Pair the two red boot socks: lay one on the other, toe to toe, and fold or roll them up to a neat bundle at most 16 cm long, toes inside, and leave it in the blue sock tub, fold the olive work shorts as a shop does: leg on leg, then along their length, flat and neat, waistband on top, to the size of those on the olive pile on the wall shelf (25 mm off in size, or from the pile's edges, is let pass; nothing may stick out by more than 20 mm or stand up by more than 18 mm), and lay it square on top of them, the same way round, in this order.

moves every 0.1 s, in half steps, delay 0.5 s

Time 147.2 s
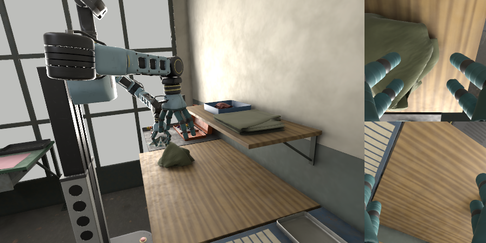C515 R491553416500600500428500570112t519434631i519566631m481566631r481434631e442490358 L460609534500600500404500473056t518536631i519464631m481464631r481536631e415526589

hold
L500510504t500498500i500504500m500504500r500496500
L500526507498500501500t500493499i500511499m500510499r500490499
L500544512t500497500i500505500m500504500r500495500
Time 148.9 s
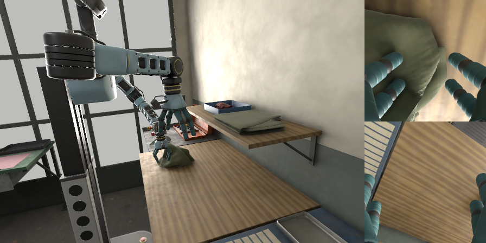C515 R491553416500600500428500570112t519434631i519566631m481566631r481434631e442490358 L459638538500600500404500473052t518534631i519466631m481466631r481534631e415536580

L498500501i500499500
L498502501
L498508501501502502500
L498512501
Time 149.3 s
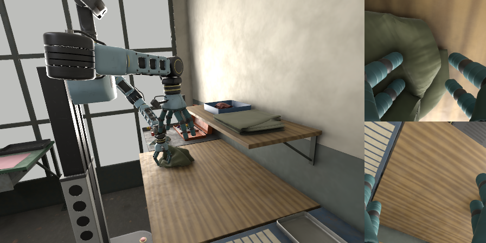C515 R491553416500600500428500570112t519434631i519566631m481566631r481434631e442490358 L459642538500600500404500473052t518534631i519466631m481466631r481534631e415537578

L497508502
L497502502
Li500498501
L498502501
L498504501
hold
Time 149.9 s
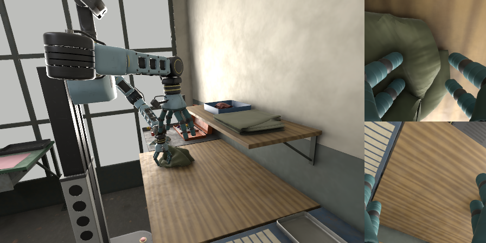C515 R491553416500600500428500570112t519434631i519566631m481566631r481434631e442490358 L459642538500600500404500474051t518534631i519467631m481466631r481534631e416538577

Li500498500
Lm500500499
Li500497500
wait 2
Lt500499499i500499500m500501500r500499500
Lt500495500i500504500m500505501r500495500
Li500505500
Lt500495500r500495500
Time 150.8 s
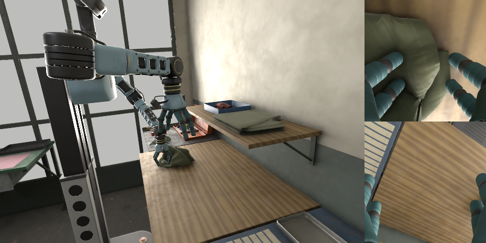C515 R491553416500600500428500570112t519434631i519566631m481566631r481434631e442490358 L459643538500600500403500474052t518534631i519466631m481466630r481534631e416538577

Lt500495500i500505500m500505500r500495500
Lt500495500i500505500m500505500r500495500
Lt500495500m500505500r500495500
Lt500495500i500505500m500505500r500495500
Lt500495500i500504500m500505500r500495500
L496504500t500495500i500504500m500505500r500495500
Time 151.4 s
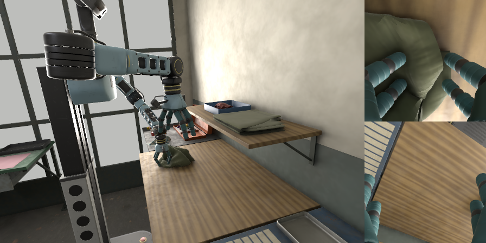C515 R491553416500600500428500570112t519434631i519566631m481566631r481434631e442490358 L459643538500600500403500474042t518529631i519471631m481468631r481529631e416538577

Lt500495500i500504500m500501500r500495500
Lt500495500i500504500m500499500r500495500
Lt500495500i500504500r500495500
L497504502t500495500i500504500r500495500
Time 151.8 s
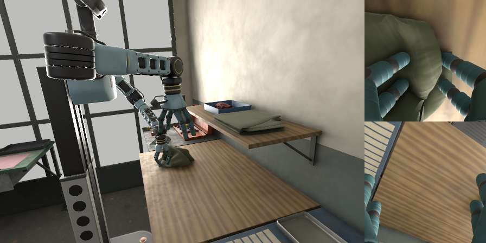C515 R491553416500600500428500570112t519434631i519566631m481566631r481434631e442490358 L459643538500600500403500474031t518523631i519475631m481471631r481524631e416538577

Lt500495500i500505500r500495500
Lt500495500r500495500
Lt500495500i500499500r500495500
Lt500495500r500495500
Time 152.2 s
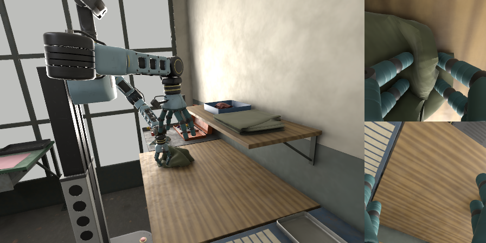C515 R491553416500600500428500570112t519434631i519566631m481566631r481434631e442490358 L459643538500600500403500474022t518517631i519479631m481471631r481518631e416538577

Lt500495500r500495500
Lt500495500r500495500
L497504502t500495500r500495500
Lt500494500r500495500
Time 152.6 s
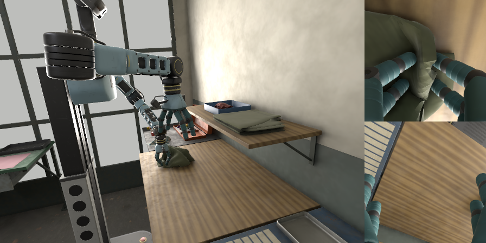C515 R491553416500600500428500570112t519434631i519566631m481566631r481434631e442490358 L459643538500600500403500474013t518511631i519482631m481471631r481513631e416538577

Lr500495500
Lr500494500
Lt500495497i500507498m500507499r500493497
Lt500487492i500521492m500520495r500481489
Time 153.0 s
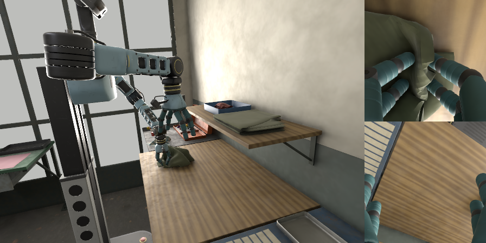C515 R491553416500600500428500570112t519434631i519566631m481566631r481434631e442490358 L459643538500600500403500474009t518506631i519480631m481471631r481508631e416538577

Lt500481488i500531485m500532489r500472480
Lt500480487i500532483m500532487r500473479
Lm500528488r500478482
Lr500478483
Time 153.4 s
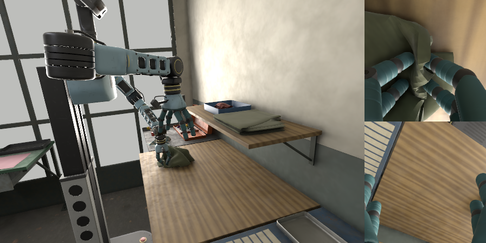C515 R491553415500600500428500570112t519434631i519566631m481566631r481434631e442490358 L459643538500600500403500474005t519501632i519480631m481471631r481504632e416538577

L496504500
hold
hold
hold
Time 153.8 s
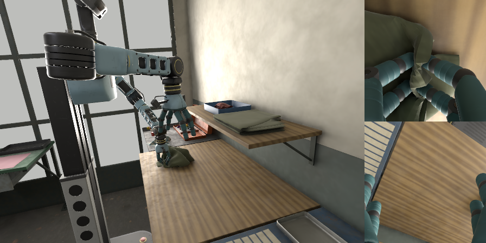C515 R491553416500600500428500570112t519434631i519566631m481566631r481434631e442490358 L459643538500600500403500474000t519499630i519483630m481479629r481495627e416538577

hold
hold
hold
hold
L496504500
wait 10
L498478501
L498456501
L498436501498498501500
L498428501
L498426501
L501424502
L501424502
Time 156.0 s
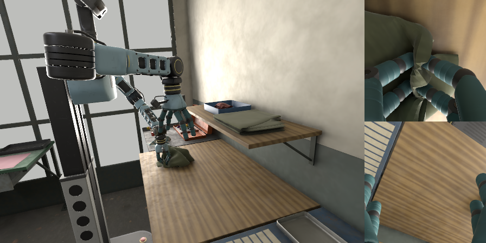C515 R491553416500600500428500570112t519434631i519566631m481566631r481434631e442490358 L459642538500600500403500474000t519499630i519483630m481479629r481495627e416538577

L503424501
L506426501e504468524
L507426500
L512426500
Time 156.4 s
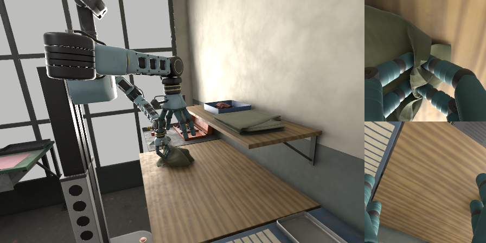C515 R491553416500600500428500570112t519434631i519566631m481566631r481434631e442490358 L459631538500600500404500473000t519498630i519483630m481480629r481495627e414534582

L511426498
L512426500
L511428498
L512428500
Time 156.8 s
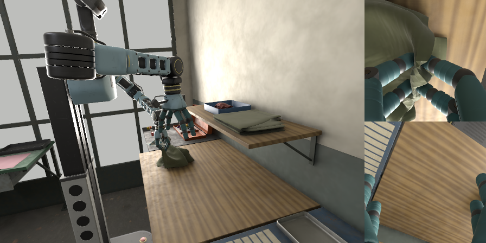C515 R491553416500600500428500570112t519434631i519566631m481566631r481434631e442490358 L460618538500600500404500473000t519498630i519483630m481480629r481496627e413529587

L511428498
L510426501
L512426500
L512426500
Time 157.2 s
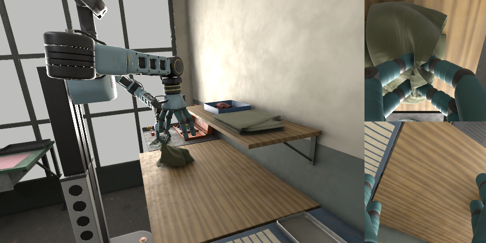C515 R491553416500600500428500570112t519434631i519566631m481566631r481434631e442490358 L462606538500600500404500473000t519498630i519483630m481480629r481496627e414524590

L511430498e514474507
L507450500
hold
hold
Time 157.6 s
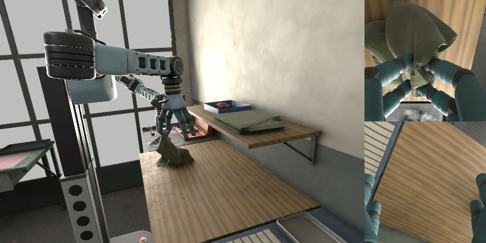C515 R491553416500600500428500570112t519434631i519566631m481566631r481434631e442490358 L464594538500600500404500473000t519498630i519483630m481480629r481495627e414520592

hold
hold
hold
hold
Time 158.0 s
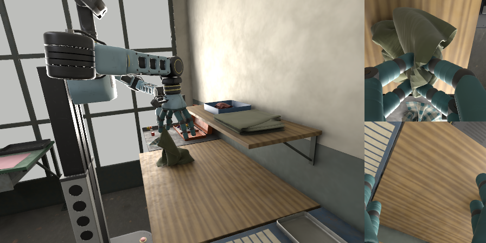C515 R491553416500600500428500570112t519434631i519566631m481566631r481434631e442490358 L466584537500600500404500473000t519498630i519483630m481480629r481496627e416517594

hold
L499500498
hold
hold
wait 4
